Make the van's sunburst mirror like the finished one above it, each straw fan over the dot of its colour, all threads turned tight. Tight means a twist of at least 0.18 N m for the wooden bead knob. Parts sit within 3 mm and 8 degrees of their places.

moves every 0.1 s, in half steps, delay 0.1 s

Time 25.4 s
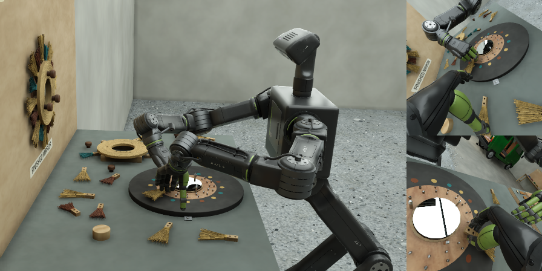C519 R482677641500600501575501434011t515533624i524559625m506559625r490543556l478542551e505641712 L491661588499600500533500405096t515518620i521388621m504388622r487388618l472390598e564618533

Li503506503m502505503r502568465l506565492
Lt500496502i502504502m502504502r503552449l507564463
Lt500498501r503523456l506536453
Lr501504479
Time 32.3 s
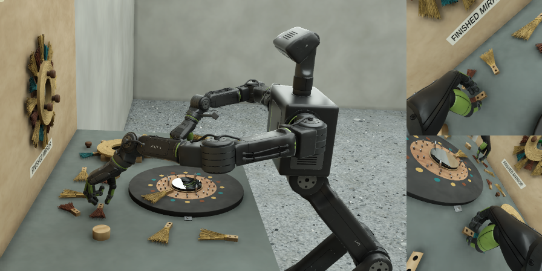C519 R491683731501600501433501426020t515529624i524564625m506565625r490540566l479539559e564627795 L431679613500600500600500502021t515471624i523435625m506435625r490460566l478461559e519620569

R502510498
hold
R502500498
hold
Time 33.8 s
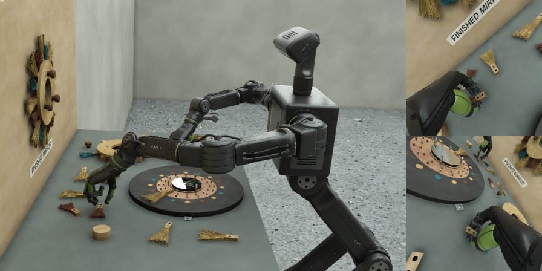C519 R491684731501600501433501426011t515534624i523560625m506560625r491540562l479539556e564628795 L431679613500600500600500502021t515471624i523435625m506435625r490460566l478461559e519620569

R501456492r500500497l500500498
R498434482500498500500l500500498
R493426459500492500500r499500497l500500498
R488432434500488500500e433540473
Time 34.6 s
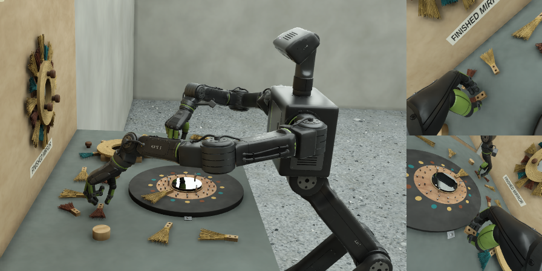C519 R485666707501600500444501417011t515534624i523560625m506560625r491541557l479541552e539640781 L431679613500600500600500502021t515471624i523435625m506435625r490460566l478461559e519620569

R476496372500476500500
R476496372500478502500
R477498382500480502500r500501499
R481502399500482502500
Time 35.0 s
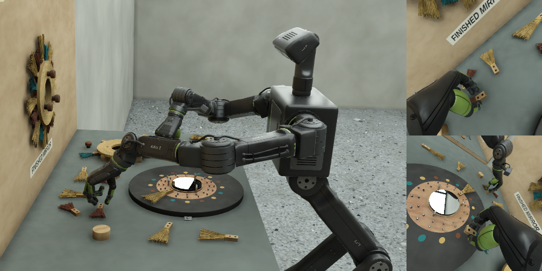C519 R479666680501600501459501409011t515534624i523560625m506560625r490542557l478541551e519645760 L431679613500600500600500502021t515471624i523435625m506435625r490460566l478461559e519620569

R486516424498486502500
R492540453498490500500
R497550477
R501540492
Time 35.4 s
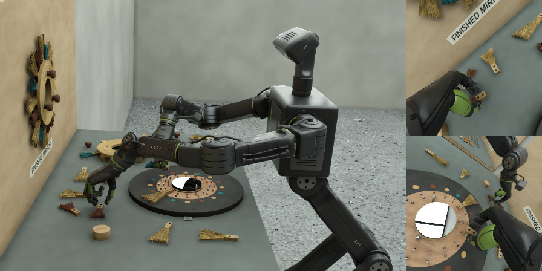C519 R476672665501600501468501405011t515534624i523560625m506560625r490542556l478541551e515649750 L431679613500600500600500502021t515471624i523435625m506435625r490460566l478461559e519620569

R500524500500500502500
R502512502
Rt500515495r500501500
R502498500
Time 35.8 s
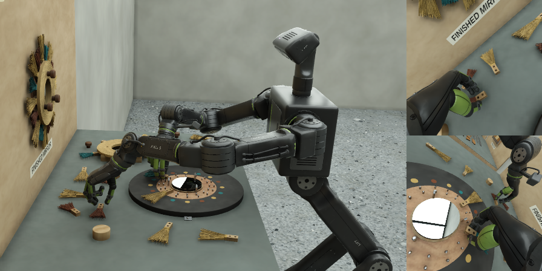C519 R476677665501600501468501405011t515534624i523560625m506560625r490542556l478541551e516651750 L431679613500600500600500502021t515471624i523435625m506435625r490460566l478461559e519620569

hold
hold
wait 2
R502498502
hold
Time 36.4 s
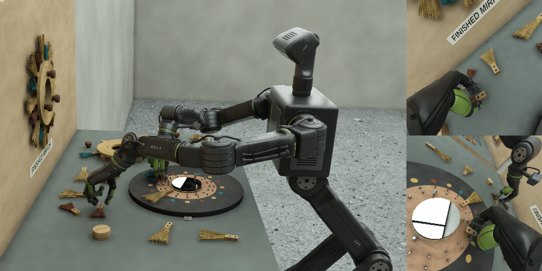C519 R475677665501600500468501405011t515534624i523560625m506560625r490543556l478541551e516651750 L431679613500600500600500502021t515471624i523435625m506435625r490460566l478461559e519620569

hold
hold
L500500500502498502500
R504500502 L498502502502494502500
R504502502 L498506502500494500500
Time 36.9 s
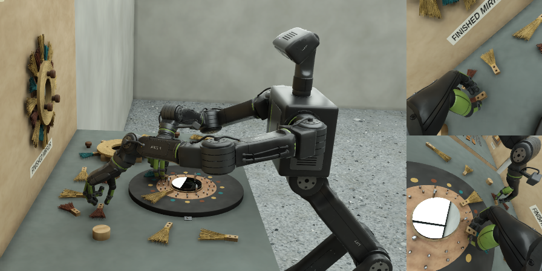C519 R476677665501600500468501405011t515534624i523560625m506560625r490543556l478541551e516651750 L431679613499600501600501504021t515471624i523435625m506435625r490460566l478461559e519621569

R502502502 L500508502
L502508500
R502502500 L502508500
R502504500 L504510501
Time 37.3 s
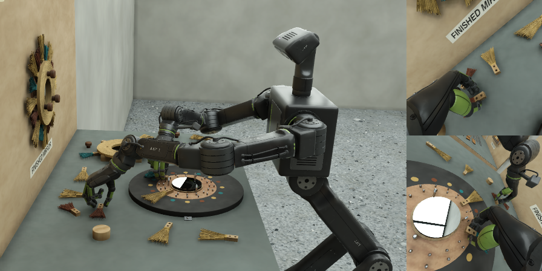C519 R476678665501600500468501405011t515534624i523560625m506560625r490543556l478541551e517651750 L431682613500600501600500505021t515471624i523435625m506435625r490460566l478461559e519622570

R502508500 L504510501
R502508500 L502504500
R502508500
R502506500
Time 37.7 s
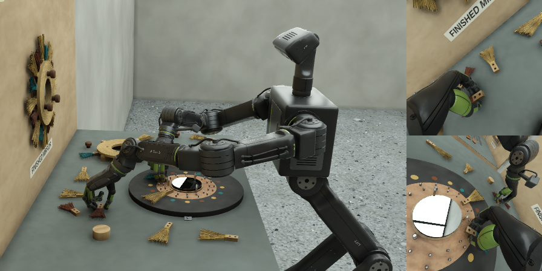C519 R476680665501600501468501405011t515534624i523560625m506560625r490543556l478541551e517652750 L431683613500600501600500505021t515471624i523435625m506435625r490460566l478461559e519623570

hold
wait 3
L502498502
hold
hold
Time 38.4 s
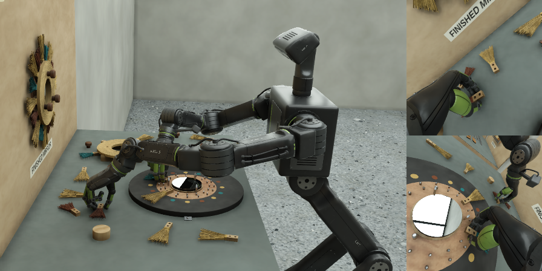C519 R476680665501600501468501405011t514534624i523560625m506560625r490543556l478541551e517652750 L431683613500600501600500505021t515471624i523435625m506435625r490460566l478461559e518623570

hold
Rt501509498i500495499m500495498 Lt500496500i500505500m500504500
Rt500502500i500499500m500499500
Rt500498500i500502500m500502500 Lt500496500i500505500m500505500
Rt500497500i499503500m500503500 Lt500499500i500505500m500505500
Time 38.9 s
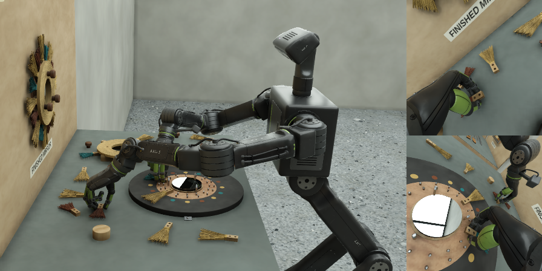C519 R476680665501600500468501405013t514532624i523561625m506561625r490543556l478541551e517652750 L431683613500600501600500505014t515468624i524439626m506439625r490460566l478461559e518623570

Lt499500500i500501500m500501500
Rt500498500 Lt500494498i500503499m500502499r500500499
Ri500501500m500501500 Lt501486496i499504498m500503498r500500497l501499498
Rt500498500 Lt502481494i499507497m499507497
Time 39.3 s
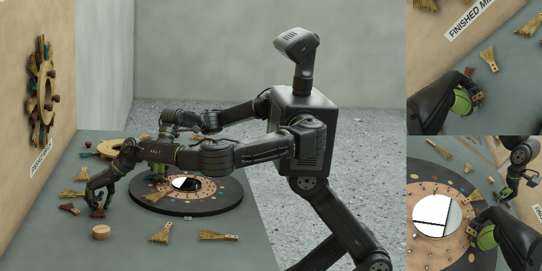C519 R476680665501600500468501405016t514531624i523562625m506563625r490543556l478541551e517652750 L431683613500600501600500505012t515467624i524440625m506439625r490460564l479461558e518623570

R502494500i501502500 L502492500t502483494r500500497l501499497
R502482502 L502480500t502484495i498509497m499508496r500500497
R503462504500502502500m500501500r500499502l500499501 L504462502500502500500r500500497l500500498
R504438515500508502500r500497503l500499503e496490503 L507438507500508500500r500500497l500500498e501468494
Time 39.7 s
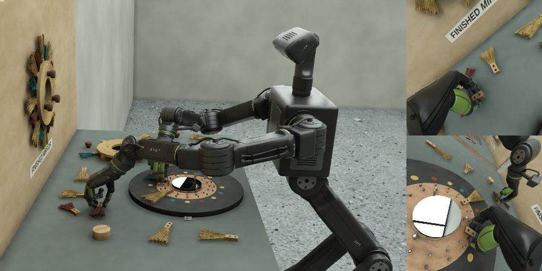C519 R476677666500600501468501405019t514530624i523564625m506563625r490543556l478541551e517651751 L431680613500600501600500504011t515466624i523440625m506440625r490460562l479460556e519621570

R504432531500520500500m500501500r500498506e497468526 L514428516500518500500r500500497l500500498e506462489
R505450553500534500500r500499505l501499505 L525434527500530500500
R506470577500546500500 L535452539500544500500m500507497r500499497l500499498
R510488596498558500500r500500502l500500503 L542474550500558500500
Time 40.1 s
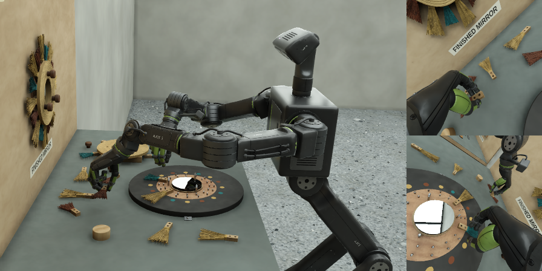C519 R476666677500600500446500416020t514530624i524564625m506564625r490541562l479540556e519646760 L435667619500600501598501483011t515466624i523440625m506440625r490460559l479460553e520615566

R510496608498568500500r500500502l500500502 L547492555500566500500
R512500612500570500500r500500502l500500502 L549498557500568500500r499499499l500499498
R514500611500570498500r500500502 L549498555500568500500
R516500609500570498500r500500502 L549498557500568500500e495510507
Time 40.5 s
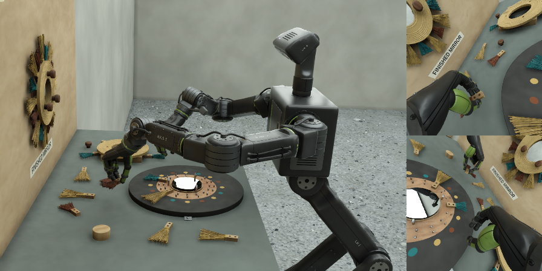C519 R479666700500600500412500453020t514530624i524564625m506564625r490541565l478540559e533643776 L446666631500600500578500438011t515466624i523440625m506440625r490459557l478458551e522618564

R518498607500572500500e558476552 L549500557500568500500r500498499
R522498608500572500500l500499501 L549498555500568500500
R525498606500570498500 L549496555502568500500
R527502604500570498500 L549502555500568500500
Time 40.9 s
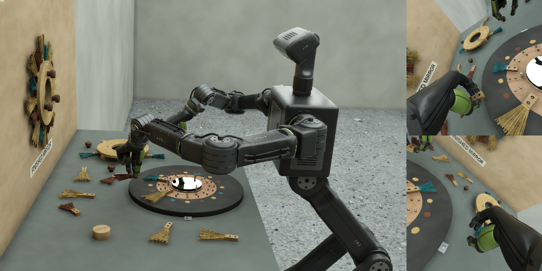C519 R484666724500600499400500504020t514530624i524564625m506564625r490541566l478539560e546638787 L456666643500600501538501408011t515466624i523440625m506440625r490457556l478458551e519620569

R531500603500570498500 L547500555500568500500
R535498603502570498500 L549498555500568500500
R539498602502570498500 L549498555500568500500
R544500598500570500500 L547496555500568500500
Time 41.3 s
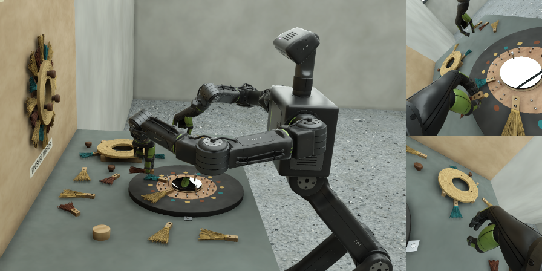C519 R491666746500600500416500554020t514530624i524564625m506564625r490541566l478539560e558630793 L466666655500600500488500401011t515466624i523440625m506440625r490457556l478458551e514624579

R546500599500570500500 L548498553500568500500
R548498599500570498500 L550498553500568500500e479494572
R550498597500570498500 L549498555502566500500
R554498596500570498500 L549498555500566500500
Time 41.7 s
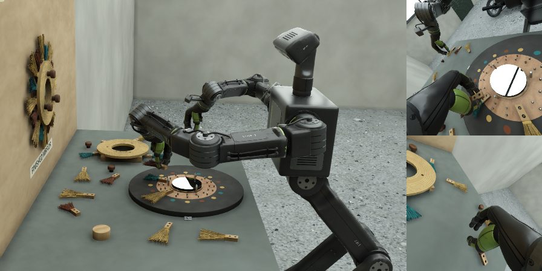C519 R501666768500600500454500589020t514530624i524564625m506564625r490541566l478539560e570618797 L477666667500600501442501419011t515466624i523440625m506440625r490457556l478458551e510624594

R556498594500570498500 L546498550500564500500
R558498594500572500500 L541496544500556500500
R557504588500568500500e536460499 L532506534500544500500e497492558
R551516575500558498500 L522530521500528502500e499492538
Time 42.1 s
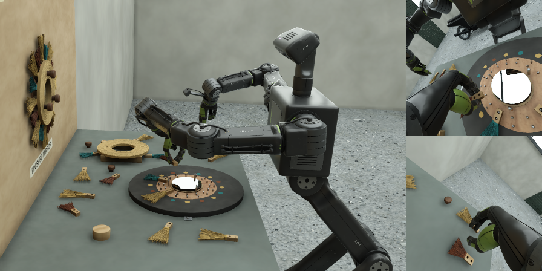C519 R513667788500600499504501600020t514530624i524564625m506564625r490541566l478539560e579606797 L486666677500600501414500450011t515466624i523440625m506440625r490457556l478458551e508623610

R539532559500544498500 L513544510500516500500e503506521
R525550538502530498500 L506538503e502512514
R514554520502518500500 L502526500e503512506
R507542507 L500514498
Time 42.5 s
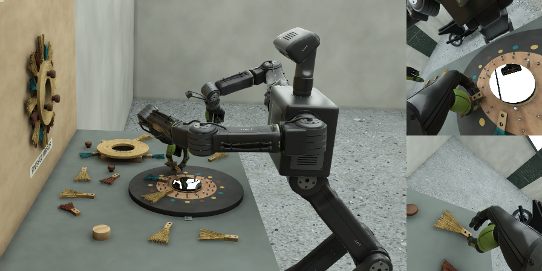C519 R519677798501600500529500596020t514530624i524564625m506564625r490541566l478539560e580605797 L487675679500600500410501456011t515466624i523440625m506440625r490457556l478458551e509625613

R504524501
R502510498
R502504498
L502498498
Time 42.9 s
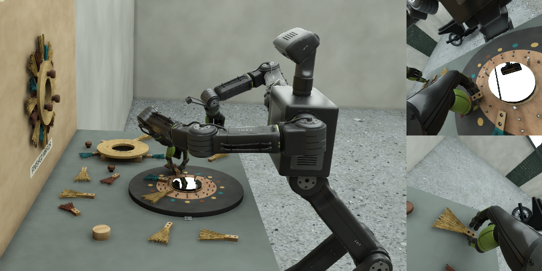C519 R520681798500600500530500596020t514530624i524564625m506564625r490541566l478539560e579606797 L487675679500600500410500456011t515466624i523440625m506440625r490457556l478458551e509625613

hold
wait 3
R501496494 L502498496
hold
L502498496
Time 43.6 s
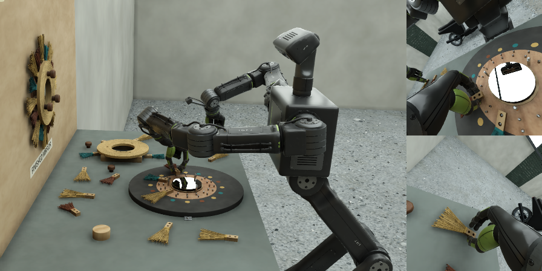C519 R519681798500600500529500596020t514530624i524564625m506564625r490541566l478539560e579606797 L487676679500600500410500456011t515466624i523440625m506440625r490457556l478458551e509625612

hold
hold
Lt501484495m500507498
R504500502 L504500499502500502500
R503502504502500498500
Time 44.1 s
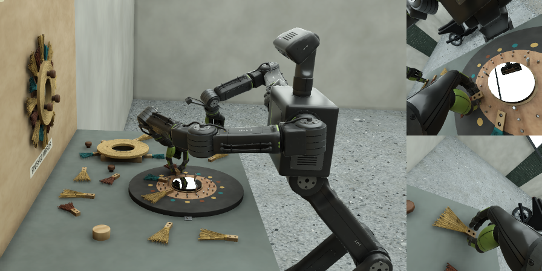C519 R519681798500600500529500596020t514530624i524564625m506564625r490541566l478539560e579606797 L487676679500600501410500456011t515466624i523440625m506440625r490457556l478458551e509625612

R503504504 L504500499
R502508502 L504502499
R502508500 L502504498
R500508498 L502506498
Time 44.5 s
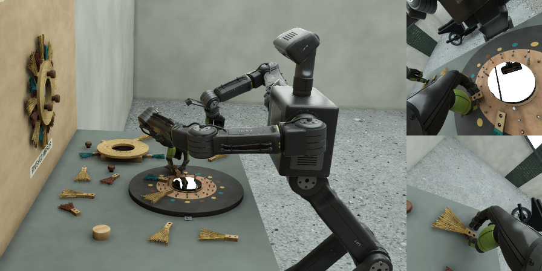C519 R520682799501600501529499596020t514530624i524564625m506564625r490541566l478539560e578607797 L487676679499600501410500456011t515466624i523440625m506440626r490457556l478458551e509626611

R500506498 L502508498
R502504498 L502510498
L502508498
L502504498
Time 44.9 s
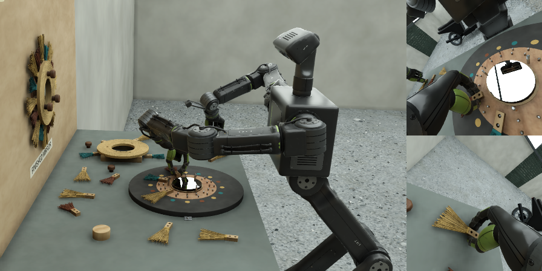C519 R520684799501600501529499596020t514530624i524564625m506564625r490541566l478539560e578607797 L487679679500600501410500456011t515466624i523440625m506440626r490457556l478458551e509627612

Rt501499501
R502498498
hold
Rt500505500i500496500m500495500 Lt501488496i499507498m500506497
Lt500496499i500502499m500502499
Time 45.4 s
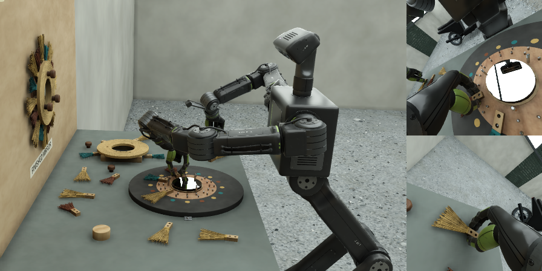C519 R520684799501600501529499596017t515530625i524563625m506562625r490541566l478539560e578607797 L487679679499600501410500456011t515467624i523441625m507440625r490457556l478458551e509627612

Rt500506500i500496500m500495500 Lt500501500i500499500m500499500
Rt500501500i500496500m500499500 Lt500503500i500497500m500497500
Rt500502499i500497500 Lt500503500i500496500m500496500
Rt501508497i500498499m500496498r500500499l501500499
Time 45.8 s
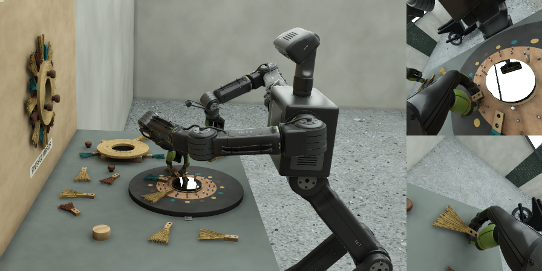C519 R520684799501600501529499596014t515531625i524560626m507561626r490541566l478539560e578607797 L487679679499600501410500456017t514469624i523438625m507437625r490457556l478458551e509627612

Rt502515495i499496498m499493497r500500497l501500497 Lr500501502l500501501
Rt502520493i499494497m499491496
R502496498t502518494i498493497r500500497 L502494498
R502484498r500500497l501501497 L502484498r500500502l500500501
